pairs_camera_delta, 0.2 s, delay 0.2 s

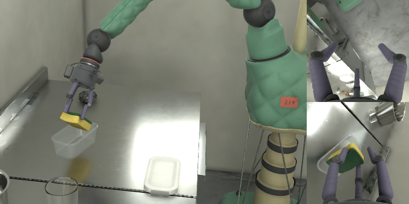R -250 31 1332, -31 93 -20, -31 -30 -90, 56. L 473 -86 1214, -4 90 42, 99 9 -9, 102. Camera 1557, 4 -91 -42

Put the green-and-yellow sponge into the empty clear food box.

R: position x=-2 y=+40 z=+20 rotation rx=-0.1 ry=+0.0 rz=+0.2 grip=-1 | L: position x=+0 y=+0 z=+0 rotation rx=+0.0 ry=+0.0 rz=+0.1
